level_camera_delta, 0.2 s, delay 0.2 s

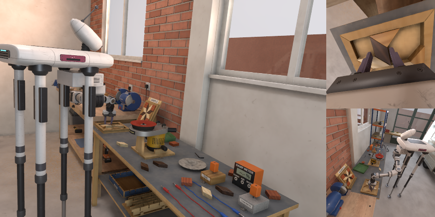R -453 597 2205, -9 98 16, 86 0 52, 49. Base. Camera 646, 2 19 98, 100 -9 0

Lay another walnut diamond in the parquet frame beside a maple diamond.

R520460489500505500515 B500500500
